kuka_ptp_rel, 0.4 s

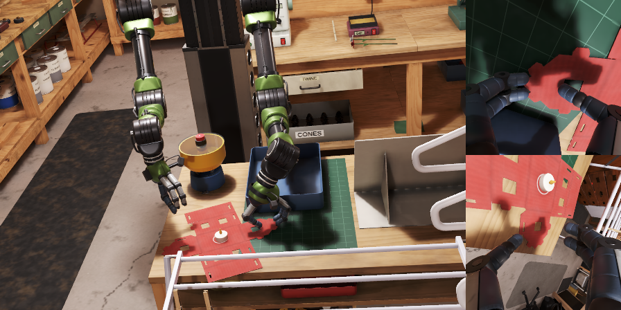R joints -18 38 70 1 -107 -26, 721 32 104, 47 47 -75, 54 52 66, 60, tips 0 -39 145, 12 38 147, -12 38 147. L joints 13 33 64 38 -87 104, 679 289 4, 0 2 -100, 43 -90 -2, 37, tips 0 28 129, 12 -27 131, -12 -26 131. Torso joints 630. Base. Camera 2152 608 1078, -85 -23 -48, -19 97 -13

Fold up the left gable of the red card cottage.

R: PTP_REL {A1 -0.43, A2 -1.31, A3 0.28, A4 1.85, A5 2.90, A6 -3.23}
R: GRIP(60.0)
L: PTP_REL {A1 -4.66, A2 2.63, A3 -0.14, A4 -12.17, A5 -3.52, A6 5.31}
L: GRIP(21.9)
